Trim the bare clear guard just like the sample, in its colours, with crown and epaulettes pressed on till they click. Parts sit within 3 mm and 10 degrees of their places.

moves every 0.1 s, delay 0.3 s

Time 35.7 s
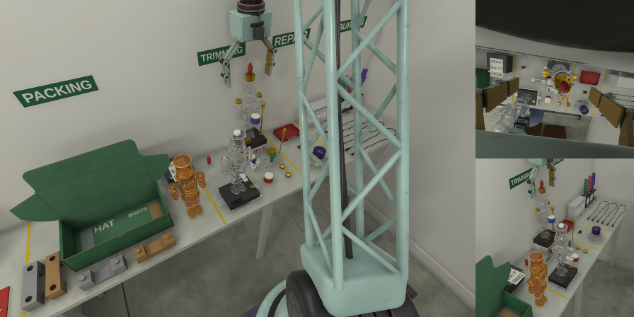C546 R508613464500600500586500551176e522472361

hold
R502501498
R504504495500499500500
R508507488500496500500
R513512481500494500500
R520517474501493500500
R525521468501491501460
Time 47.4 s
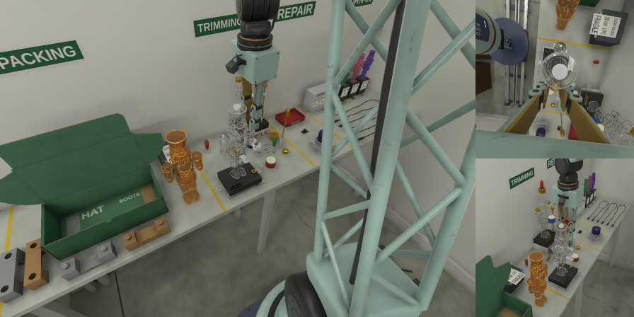C546 R508617403500600500450500587025e524450321

hold
hold
hold
R500502500
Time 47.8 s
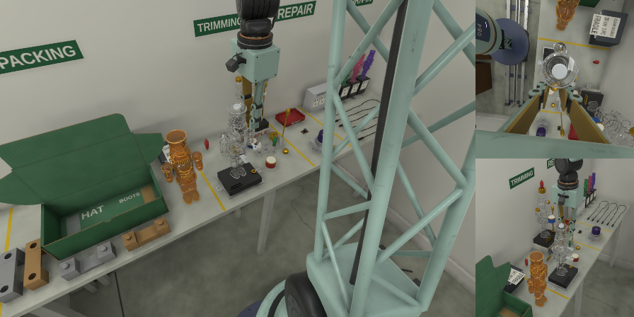C546 R508616403500600500450500587025e525449320

R500504500500500500510
hold
hold
hold
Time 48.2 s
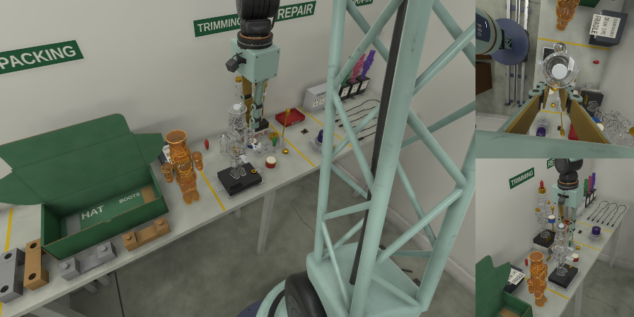C546 R508617403500600500450500587025e525449320

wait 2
R500498500
R500494500
R500489500
R500486500
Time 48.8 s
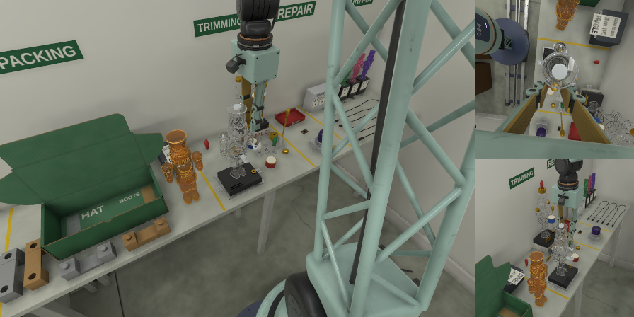C546 R508617403500600500450500587036e525450321

R500488500
R500492500
R500497500
hold
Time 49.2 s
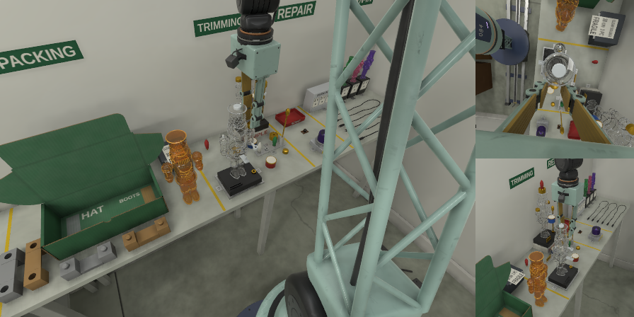C546 R508612403500600500450500587036e525448317

hold
R500500500500500500464
hold
hold
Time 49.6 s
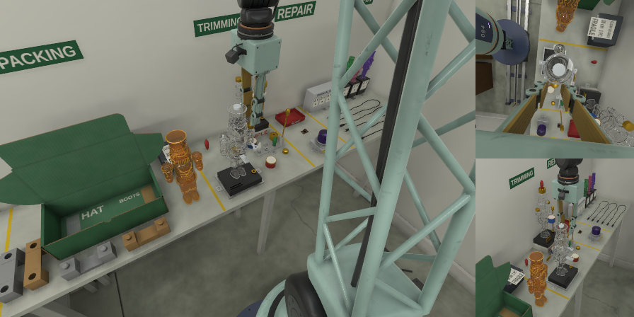C546 R508611403500600500450500587036e525448316

hold
hold
hold
R500502500
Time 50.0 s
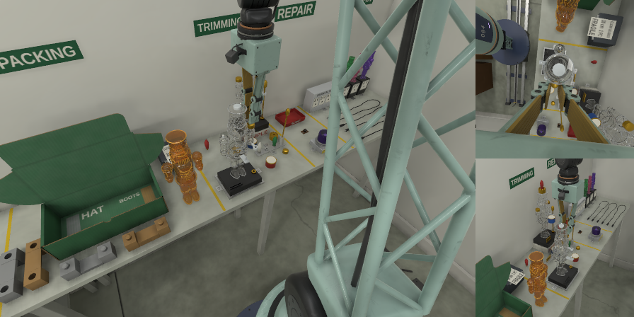C546 R508611403500600500450500587012e525448316

R500505500
R500509500
R500510500
R500511500
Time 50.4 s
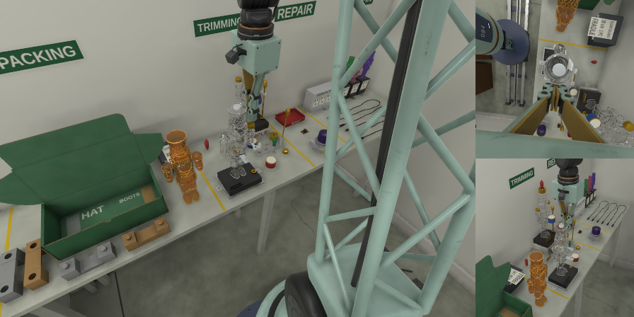C546 R508612403500600500450500587000e525448317

R500511500
R500513500
R500516500
R500517500
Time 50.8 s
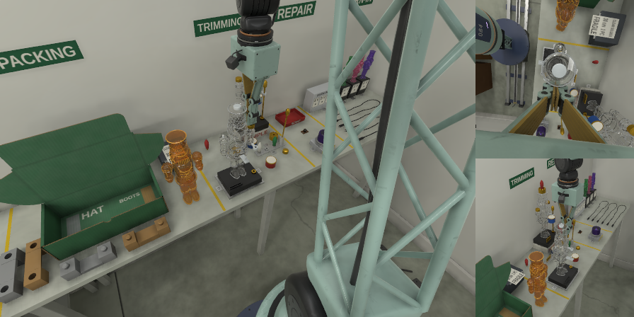C546 R508615403500600500450500587000e525449319

R500517500
hold
hold
R500514500
R500510500
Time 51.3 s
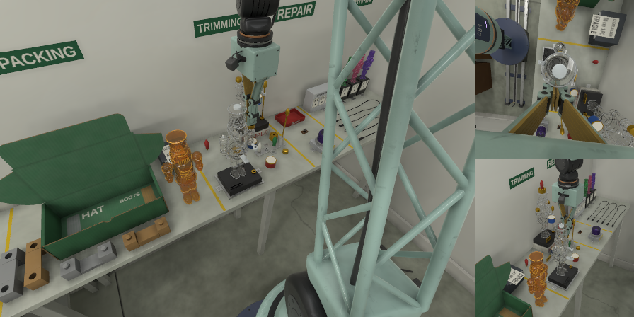C546 R508615403500600500450500587000e525449320

R500503500
R500496500
R500492500
R500491500500500500540
R500495500
hold
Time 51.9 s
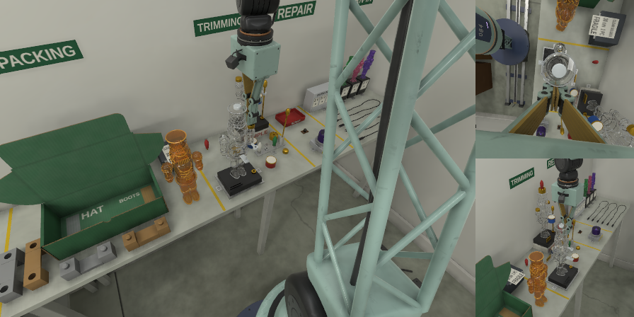C546 R508614403500600500450500587000e525449319

hold
hold
hold
hold
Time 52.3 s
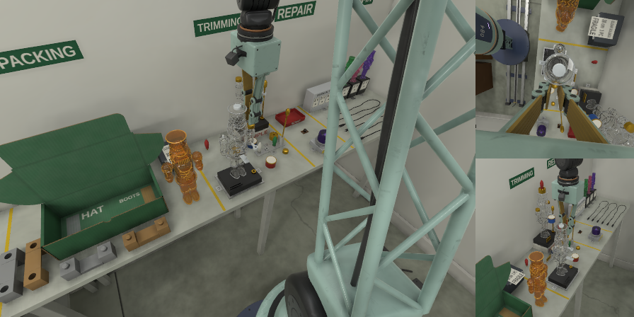C546 R508612403500600500450500587023e525448317

R500504500
R500509500
R500512500
R500511500
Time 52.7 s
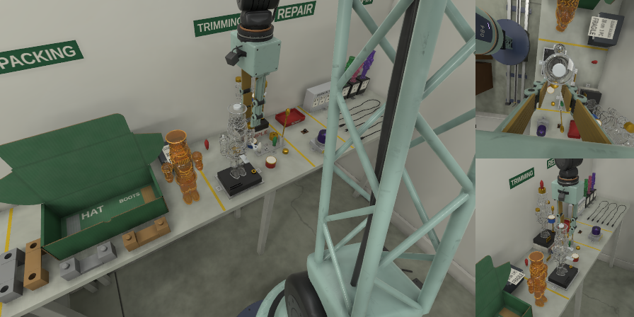C546 R508612403500600500450500587040e525448317

R500506500
hold
hold
R500500500500500500460
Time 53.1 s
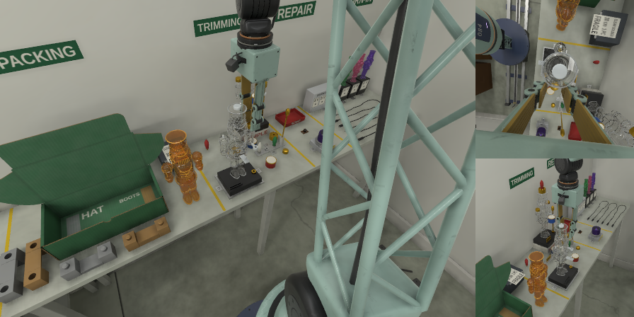C546 R508617403500600500450500587040e525450320

hold
hold
hold
hold
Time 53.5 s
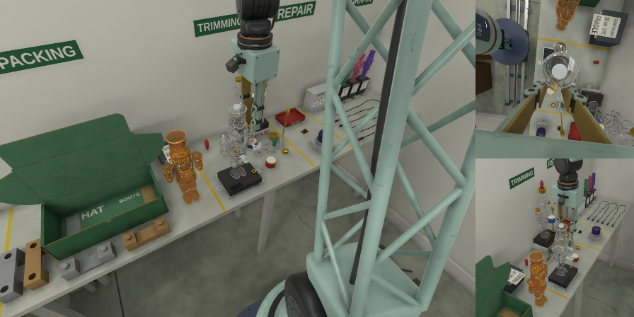C546 R508617403500600500450500587036e525450320

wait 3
R500498500
R500496500
hold
hold
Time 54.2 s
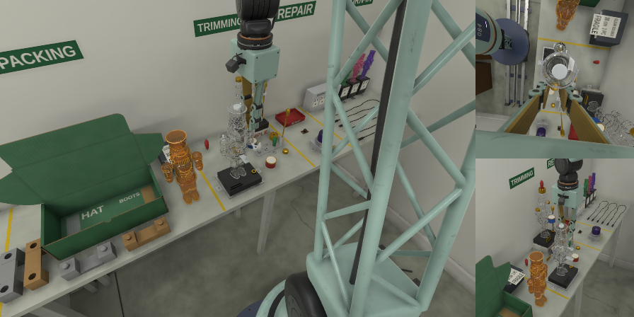C546 R508617403500600500450500587025e525450320

hold
R500500500
R500502500500500500510
hold
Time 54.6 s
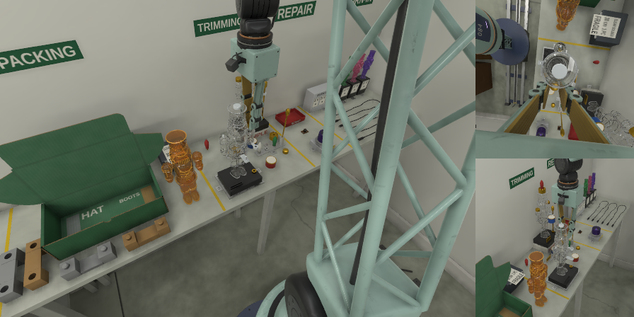C546 R508616403500600500450500587025e525449320

hold
hold
hold
hold
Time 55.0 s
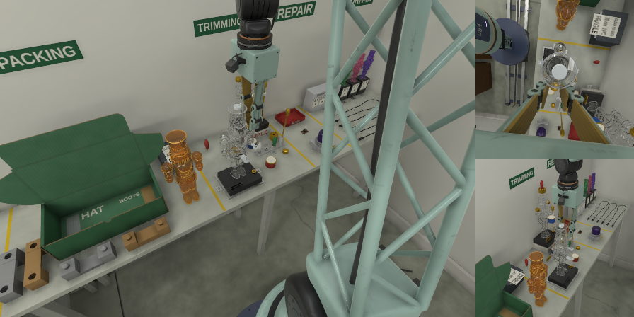C546 R508617403500600500450500587036e525450320

R500496500
R500490500
R501480501
R501474504
R504480517501500499500
R505494532501501498490
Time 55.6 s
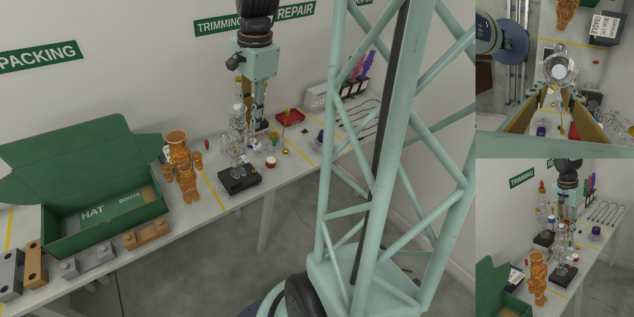C546 R508614403500600500450500587036e525448317

R499512541501501496500
R490525541502501495500
R482535536504502494500
R479540529505502494500
